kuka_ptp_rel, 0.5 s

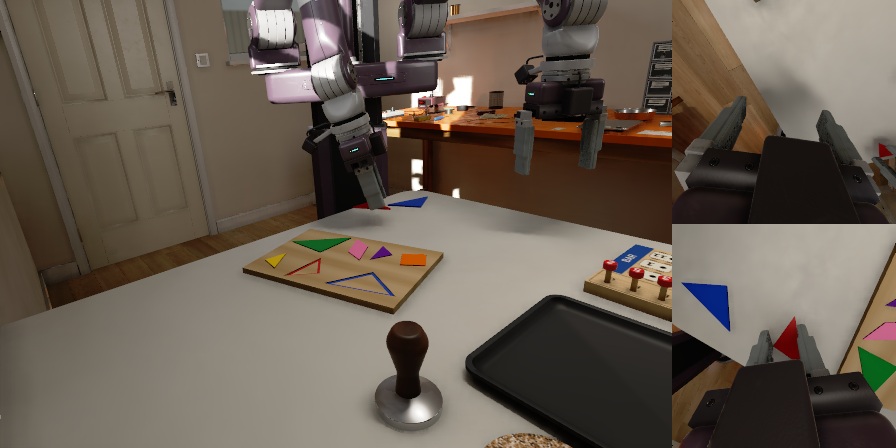R joints -16 46 34 77 41 24 -98, 467 -9 47, 2 28 -96, 97 -23 -5, 34. L joints 8 60 10 62 0 49 -8, 581 258 113, 0 0 -100, -1 -100 0, 94. Torso joints 766. Camera 1194 -121 277, -93 4 -35, 7 99 -8

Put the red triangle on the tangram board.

R: PTP_REL {A1 2.15, A2 9.65, A3 -15.33, A4 -1.33, A5 -29.59, A6 1.98, A7 64.54}
R: GRIP(30.2)
L: PTP_REL {A1 0.01, A2 -0.14, A3 0.07, A4 0.16, A5 0.00, A6 -0.11, A7 -0.01}
